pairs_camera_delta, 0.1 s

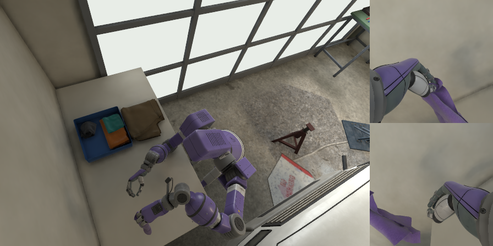R -263 390 1133, 15 93 -33, -97 8 -22, 5, tips 17 42 120, 21 60 123, 4 65 124, -13 70 122. L -188 413 921, -49 58 65, 71 -18 69, 0, tips 17 -44 122, 22 -58 125, 4 -56 124, -13 -53 122. Base. Camera 1469, 15 -46 -87

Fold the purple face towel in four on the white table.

R: position x=+0 y=-3 z=-6 rotation rx=-0.1 ry=-0.1 rz=+0.1 grip=-1 thumb thumb_x=+0 thumb_y=+1 thumb_z=+0 index index_x=+0 index_y=+0 index_z=+0 middle middle_x=+0 middle_y=-1 middle_z=+0 ring ring_x=+0 ring_y=+0 ring_z=+0 | L: position x=-1 y=+0 z=+0 grip=+1 thumb thumb_x=+1 thumb_y=-19 thumb_z=-9 index index_x=-2 index_y=+13 index_z=-6 middle middle_x=+0 middle_y=+4 middle_z=-2 ring ring_x=+0 ring_y=+0 ring_z=+0 | base forward=+0 left=+0 turn_left=+0.0
